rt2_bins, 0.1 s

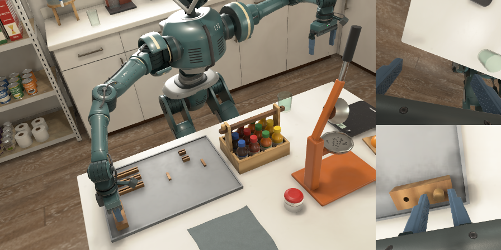R 469 -626 814, -1 -1 -100, 99 -16 -1, 31. L 345 443 999, 0 0 -100, 0 -100 0, 110. Base. Camera 1293 -668 1720, -73 32 -61, 50 85 -15

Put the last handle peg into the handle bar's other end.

0 128 128 124 128 128 128 183 128 128 128 128 128 128 0 128 128 128
